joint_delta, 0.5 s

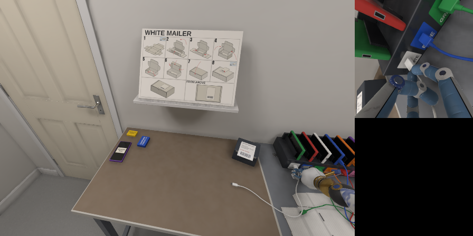R joints 84 65 55 99 -20 0 133, 598 -344 42, 81 0 -58, -58 0 -81, 12, tips 0 29 102, 6 1 143, -7 1 143. Torso joints 530. Base. Camera 25 165 719, 79 13 -59, 17 -99 0

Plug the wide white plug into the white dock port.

R499503501498500499499516t500500498i513507502m490505500 B500500500
